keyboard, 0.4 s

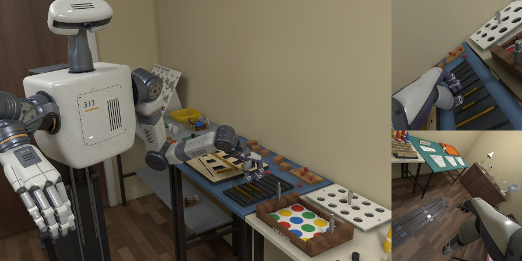R -289 382 634, 0 100 0, 76 0 -65, 96, tips 15 -12 123, 21 106 124, 4 106 125, -13 107 122, -28 104 102. L 186 688 1345, 5 100 4, -86 7 -51, 13, tips 15 -33 124, 24 -61 125, 6 -61 125, -10 -41 66, -21 -39 59. Base. Camera 751, -2 34 94, 100 5 0

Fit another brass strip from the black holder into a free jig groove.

L> f7 s2 x1
